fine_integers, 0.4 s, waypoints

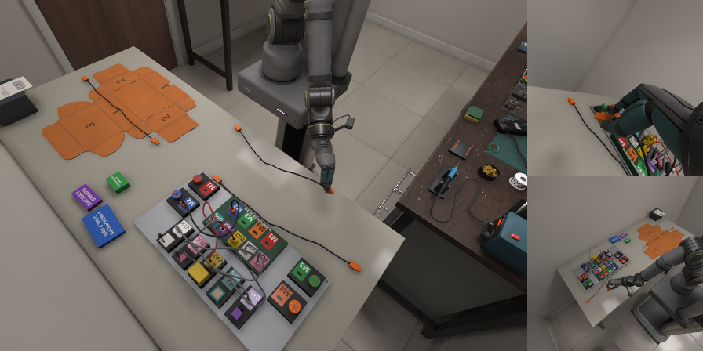R 351 397 135, 23 38 -89, 75 51 41, 6, tips 15 26 105, 13 50 106, 5 38 53. Base. Camera 748 511 696, -45 -36 -82, -67 74 5
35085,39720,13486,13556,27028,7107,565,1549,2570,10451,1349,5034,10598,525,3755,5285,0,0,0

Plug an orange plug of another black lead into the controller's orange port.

40292,37214,14727,7163,26345,4354,0,1593,3599,10158,1455,3951,10187,523,3760,5280,-6,13,0
